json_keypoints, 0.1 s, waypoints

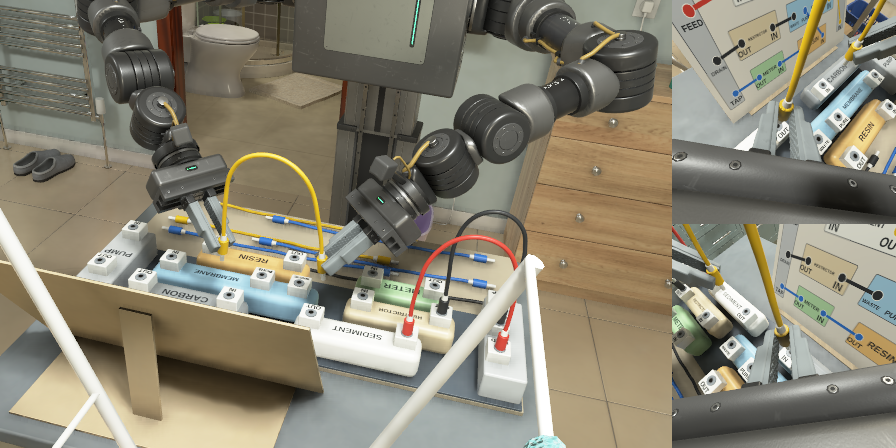R 716 -88 167, 46 67 -58, 82 -57 0, 14. L 710 70 169, 50 -62 -61, -78 -63 0, 14. Base. Camera 1370 210 648, -83 -17 -53, -25 96 9
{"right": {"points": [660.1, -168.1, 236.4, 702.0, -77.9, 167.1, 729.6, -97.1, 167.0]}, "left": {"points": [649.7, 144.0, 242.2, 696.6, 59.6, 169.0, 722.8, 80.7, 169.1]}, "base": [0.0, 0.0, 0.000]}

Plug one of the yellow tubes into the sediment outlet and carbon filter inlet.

{"right": {"points": [655.0, -165.6, 185.5, 712.4, -75.7, 129.6, 728.2, -88.0, 129.6]}, "left": {"points": [645.4, 140.1, 190.7, 708.2, 57.0, 130.2, 723.0, 70.5, 130.3]}}
